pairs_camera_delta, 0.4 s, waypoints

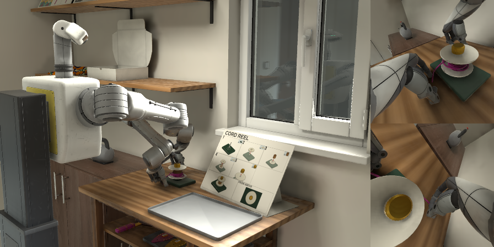R -19 235 2169, 32 92 24, -69 6 72, 0, tips 19 47 123, 21 58 125, 7 48 68, -11 47 60. L -102 288 2025, 37 84 40, 47 20 -86, 17, tips 16 -28 122, 17 -74 123, 7 -47 80, -11 -43 72. Base. Camera 673, -1 -98 -19

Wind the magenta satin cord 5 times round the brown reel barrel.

R: position x=+20 y=+1 z=-4 rotation rx=+0.3 ry=+3.5 rz=+3.6 thumb thumb_x=+2 thumb_y=+13 thumb_z=-7 index index_x=+2 index_y=-13 index_z=-7 middle middle_x=+0 middle_y=+0 middle_z=+0 ring ring_x=+0 ring_y=+0 ring_z=+0 | L: rotation rx=+0.0 ry=+0.1 rz=+0.1 grip=+1 thumb thumb_x=+0 thumb_y=+0 thumb_z=+0 index index_x=+0 index_y=+0 index_z=+0 middle middle_x=+0 middle_y=+0 middle_z=+0 ring ring_x=+0 ring_y=+0 ring_z=-1 | base forward=+0 left=+0 turn_left=+0.0
